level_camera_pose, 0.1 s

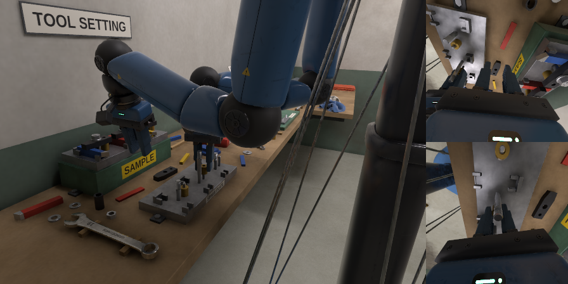R -17 311 696, 0 100 0, -98 0 20, 21. L -175 248 649, 12 97 23, -89 0 45, 29. Base. Camera 375, 1 33 94, 100 -3 0
R496578424500600500402500520021 L456562412512597523411500545029 B500500500

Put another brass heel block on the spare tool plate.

R496579424500600500402500520015
